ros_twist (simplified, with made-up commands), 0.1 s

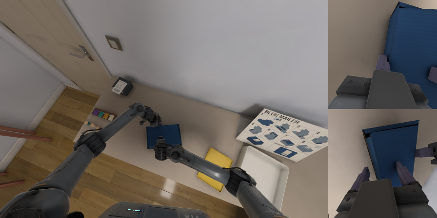R 292 29 979, 27 6 -96, 94 18 28, 79. L 441 55 939, -2 -35 -94, -98 -16 8, 0. Base. Head 5 69. Camera 216 5 1839, 36 3 -93, 9 -100 0

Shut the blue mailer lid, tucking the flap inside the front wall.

right_twist: {linear: {x: -0.013, y: -0.009, z: -0.062}, angular: {x: -0.06, y: 0.20, z: 0.01}}
right_gripper: {position: 0.078}
left_twist: {linear: {x: 0.000, y: 0.000, z: 0.000}, angular: {x: 0.00, y: 0.00, z: 0.00}}
left_gripper: {position: 0.000}
cmd_vel: {linear: {x: 0.000, y: 0.000}, angular: {z: 0.00}}
head: {pan: 0.00, tilt: 0.00}
